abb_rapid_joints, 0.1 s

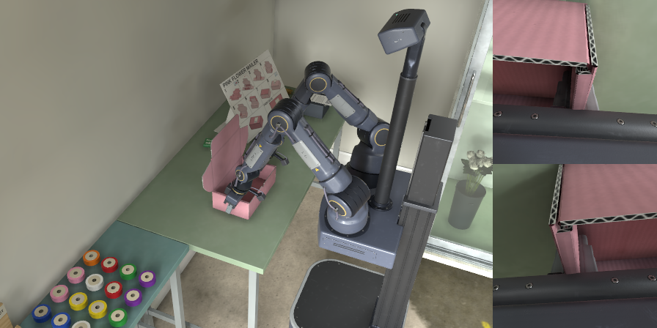R joints -38 56 -28 107 -17 10 40, 496 -80 21, 33 -2 -94, 5 100 0, 9. L joints -21 49 -24 110 -20 7 21, 505 170 22, 33 -2 -94, 5 100 0, 9. Torso joints 481. Base. Camera -135 1530 1408, 31 -73 -61, -92 -39 1
T_ROB_R: MoveAbsJ [-37.9,56.2,-28.4,107.2,-17.1,9.9,39.5], vmax, fine, tool0;
T_ROB_R: g_MoveTo 9.3;
T_ROB_L: MoveAbsJ [-21.1,48.7,-24.4,109.6,-20.0,7.0,20.7], vmax, fine, tool0;
T_ROB_L: g_MoveTo 8.8;
Set_torso [481.2];
Set_base [0.0,0.0,0.0];

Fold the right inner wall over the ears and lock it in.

T_ROB_R: MoveAbsJ [-39.0,56.7,-29.5,107.8,-16.9,8.6,39.9], vmax, fine, tool0;
T_ROB_R: g_MoveTo 7.4;
T_ROB_L: MoveAbsJ [-21.1,50.2,-24.9,109.5,-20.0,4.6,20.9], vmax, fine, tool0;
T_ROB_L: g_MoveTo 7.4;
Set_torso [479.6];
Set_base [0.1,0.0,0.0];
